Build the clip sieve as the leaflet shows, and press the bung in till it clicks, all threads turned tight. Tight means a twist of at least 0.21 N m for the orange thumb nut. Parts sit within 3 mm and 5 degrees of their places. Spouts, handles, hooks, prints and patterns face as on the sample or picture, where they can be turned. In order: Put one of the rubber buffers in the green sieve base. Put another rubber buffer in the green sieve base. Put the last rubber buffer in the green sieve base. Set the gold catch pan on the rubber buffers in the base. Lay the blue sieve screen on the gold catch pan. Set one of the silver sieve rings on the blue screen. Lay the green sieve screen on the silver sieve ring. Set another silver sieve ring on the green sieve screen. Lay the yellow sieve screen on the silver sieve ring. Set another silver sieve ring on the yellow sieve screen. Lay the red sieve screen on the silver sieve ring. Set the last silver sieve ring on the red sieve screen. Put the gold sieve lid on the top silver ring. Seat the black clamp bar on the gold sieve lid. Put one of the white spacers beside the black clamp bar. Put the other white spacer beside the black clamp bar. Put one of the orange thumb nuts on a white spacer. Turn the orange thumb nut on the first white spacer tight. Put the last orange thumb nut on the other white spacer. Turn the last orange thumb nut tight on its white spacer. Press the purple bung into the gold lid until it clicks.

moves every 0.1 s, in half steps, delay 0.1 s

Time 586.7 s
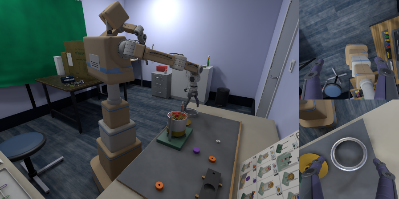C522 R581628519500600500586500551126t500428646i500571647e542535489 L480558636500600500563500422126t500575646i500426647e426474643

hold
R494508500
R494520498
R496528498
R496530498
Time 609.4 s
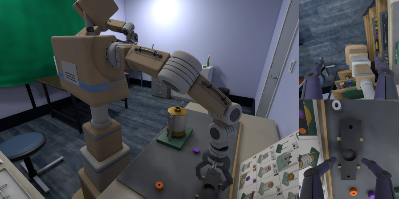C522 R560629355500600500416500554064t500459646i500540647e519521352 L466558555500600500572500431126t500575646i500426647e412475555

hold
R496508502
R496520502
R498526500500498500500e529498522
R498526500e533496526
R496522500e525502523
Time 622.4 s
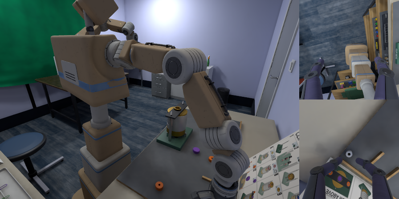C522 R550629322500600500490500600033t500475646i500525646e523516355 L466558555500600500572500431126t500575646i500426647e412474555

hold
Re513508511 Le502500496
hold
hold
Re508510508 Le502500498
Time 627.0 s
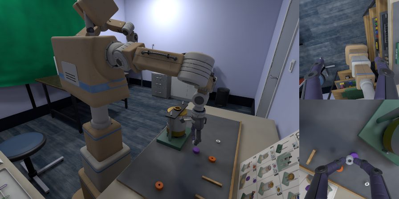C522 R557619409500600500499500600016t500485645i500517646e534522366 L466558555500600500572500431126t500575646i500426647e412474555

R512462569e529532555
R507468558e531496552
R507464560e533476554
R507456564e533464558
R509448566e531456562
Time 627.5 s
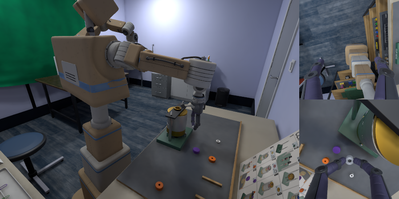C522 R561608429499600500499500600016t500485645i500517646e543525382 L466558555500600500572500431126t500575646i500426647e411474555

R506438570500498500500e527448565
R496426570500496500500e522438567 Le504504500
R481412561500494498500e511426557
R464406540500494500500e502422532
R449410515500492500500e491422513
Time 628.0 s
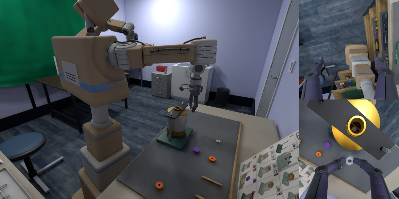C522 R558588446500600500495500600016t500485645i500517646e547507396 L466558556500600500572500431126t500575646i500426647e411474555

R436420493500492500500e483430491
R435444479500492500500e483452479
R443470475500494502500e487474479
R459498482500496502500e493488486
R475518489e498498496
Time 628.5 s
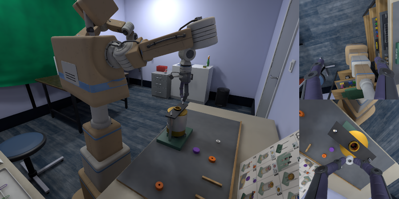C522 R544576442501600500490500599016t500485645i500517646e544496391 L466558555500600500572500431126t500575646i500426647e412474555

R488520495500498502500
hold
hold
hold
R496498500
B501500501
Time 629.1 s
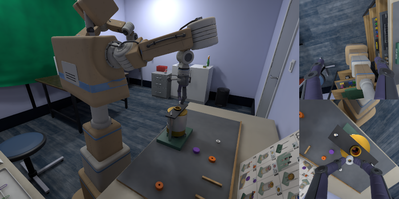C522 R543580441500600500488500599016t500485645i500517646e543496390 L466558555500600500572500431126t500575646i500426647e412474555

B507501504
B516503510
B525504516
B528504518
B527504517
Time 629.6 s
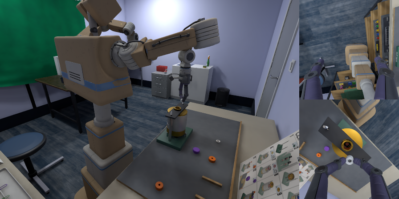C522 R549580454500600500484500599016t500485645i500517646e552496404 L468558565500600500575500434126t500575646i500426647e413475562

B519503512
B510502507
hold
hold
hold
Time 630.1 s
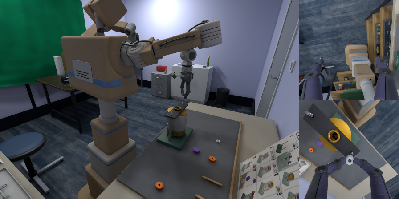C522 R551580461500600501482499598016t500485645i500517646e556497410 L467558570500600500577500436126t500575646i500426647e413474567

hold
hold
hold
hold
R501480482
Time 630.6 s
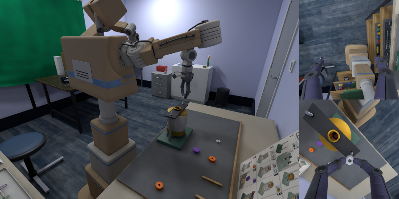C522 R551580462500600500482500598016t500485645i500517646e556496411 L468558571500600500577500436126t500575646i500426647e413474566

R506462468e486486469
R506448468e482476469
R501446482e483466485
R492456506e489462511
R486474529
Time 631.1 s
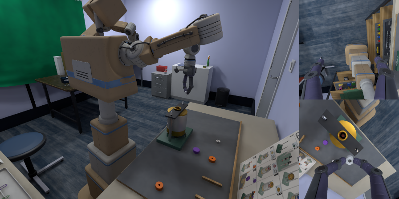C522 R553569457500600501482499598016t500485645i500517646e552490404 L468558570500600500577500436126t500575646i500426647e413474566

R484502537
R488530533
R491542521
R494542508
R496532500 L496498498
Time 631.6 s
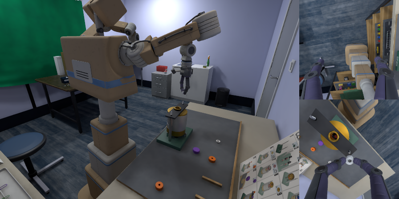C522 R551575464500600500482500598016t500485645i500517646e554489412 L468558571500600500577500436126t500575646i500426647e413474566

R496518498
R496506500
hold
hold
hold
R498512498
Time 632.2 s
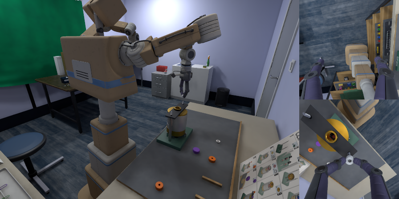C522 R550579464500600500482500598016t500485645i500517646e555491414 L468558571500600500577500436126t500575646i500426647e413474566

R498528498
R496538498500500498500
R496544498
R496536500
R498524500
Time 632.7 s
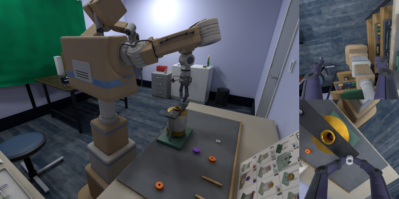C522 R551588464500600500482500598016t500485645i500517646e557495416 L468558571500600500577500436126t500575646i500426647e413474566

R498512500
Re502510504
R496496498
hold
Rt500508497i500488496
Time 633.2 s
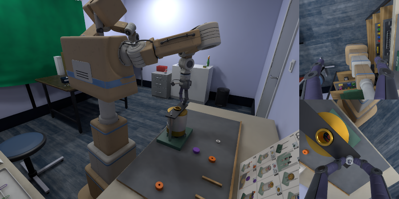C522 R551591464500600500482500598016t500485645i500517646e557498416 L468558571500600500577500436126t500575646i500426647e413474566

R498494500t500503499i500496499
R500490500t500499500i500501500
R510482503500502500500t500497500i500503500
R524476505500504500500t500495500i500505500
R544482506500504500500t500491500i500507500
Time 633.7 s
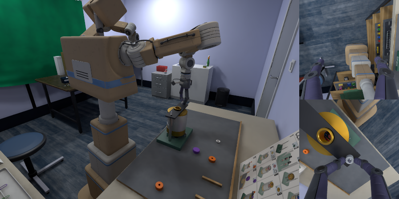C522 R553589464500600500483500599021t500482646i500520646e557497415 L468558571500600500577500436126t500575646i500426647e413474566

R558500505500504500500t500493500i500504500
R562528501
R560552497e511538515
R553568487e512556507
R549574479e510560501
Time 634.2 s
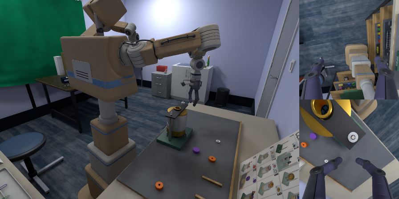C522 R567594465499600500485500599034t500474646i500524646e558502417 L468558571500600500577500436126t500575646i500426647e413474566

R548568463e505552490
R547554451e501546480
R549546439500498498500e499536478
R553542433500496498500
R552540431
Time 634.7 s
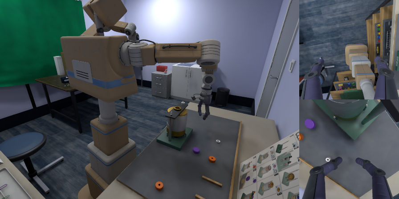C522 R582612454499600500484500599034t500474646i500524646e559515413 L468558570500600500577500436126t500575646i500426647e413474567

R550540431
R551538433500498498500
R545534442
R532528456e498534508
R522522467e501530512
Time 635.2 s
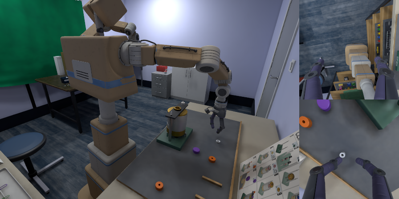C522 R597624436499600500482500598034t500474646i500524646e559521412 L468558571500600500577500436126t500575646i500426647e413474567

R509518481
R500512496
R496506500
hold
hold
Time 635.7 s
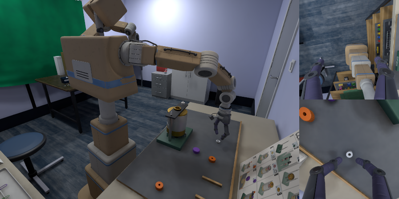C522 R600629431500600500482500598034t500474646i500524646e559526413 L468558571500600500577500436126t500575646i500426647e413474567

hold
R496508500
R496522500
R498530500
R496532500
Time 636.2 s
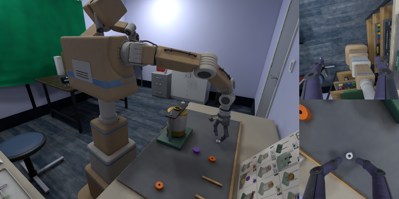C522 R600633432500600500482500598034t500474646i500524646e559527414 L468558571500600500577500436126t500575646i500426647e413474567

R496526500
R496518500
R496508500
hold
hold
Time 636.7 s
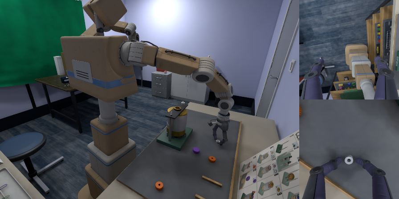C522 R600639432500600500482500598034t500474646i500524646e558532418 L468558571500600500577500436126t500575646i500426647e413474567

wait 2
Rt500504500i500496500
hold
Rt500504500i500496500
Rt500504500i500496500
Rt500504500i500496500
Rt500504500i500496500
Rt500504500i500496500
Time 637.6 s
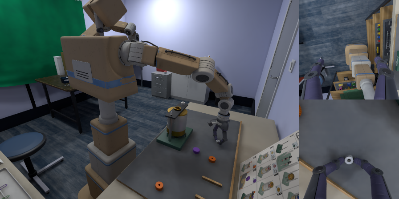C522 R600639432500600500482500598021t500481646i500519646e558532418 L468558571500600500577500436126t500575646i500426647e413474567

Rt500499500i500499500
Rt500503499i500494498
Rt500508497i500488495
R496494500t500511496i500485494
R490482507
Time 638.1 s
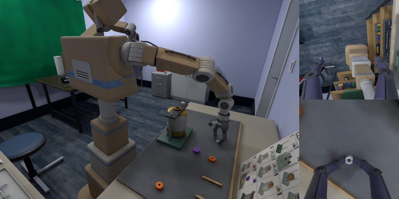C522 R600639432500600500482500598017t500483646i500516646e558532418 L468558571500600500577500436126t500575646i500426647e413474567

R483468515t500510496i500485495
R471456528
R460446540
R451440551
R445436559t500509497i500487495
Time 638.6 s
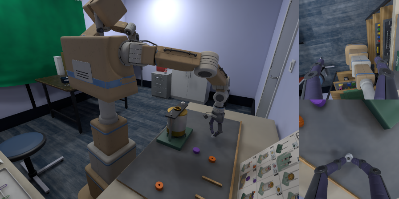C522 R592627441501600500482500598000t500491642i500505642e558524411 L468558571500600500577500436126t500575646i500426647e413474567

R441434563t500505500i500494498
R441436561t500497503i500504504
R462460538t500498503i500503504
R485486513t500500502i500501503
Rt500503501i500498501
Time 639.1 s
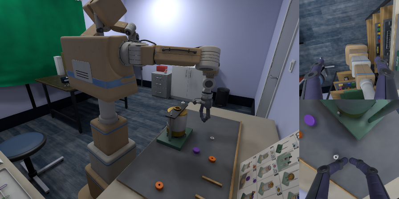C522 R582616453501600500482500598001t500490646i500508646e559520411 L468558571500600500577500436126t500575646i500426647e413474567

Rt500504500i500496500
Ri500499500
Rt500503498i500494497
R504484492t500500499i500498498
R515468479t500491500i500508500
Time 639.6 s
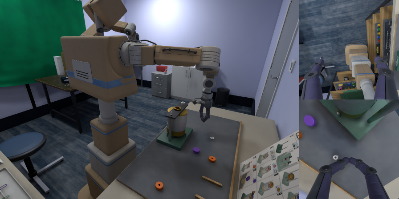C522 R582615452500600500482500598000t500492646i500506646e559520411 L468558571500600500577500436126t500575646i500426647e413474567

R528476466t500484501i500517501
R540498454t500484501i500518501
R542530454t500490500
R538556458
R524562471
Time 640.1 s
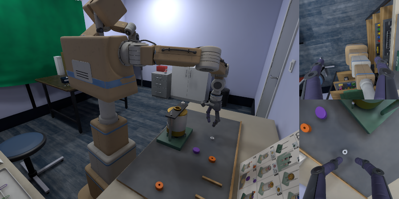C522 R591617442500600500482500598032t500475646i500524647e558520408 L468558570500600500577500436126t500575646i500426647e413474567

R511554485
R502540496
R498522498
R496508498
hold
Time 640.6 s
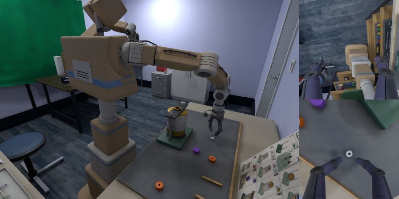C522 R594629439500600500482500598034t500474646i500525647e559526413 L468558571500600500577500436126t500575646i500426647e413474567

hold
R494508500
R494522500
R494530500
R496532500
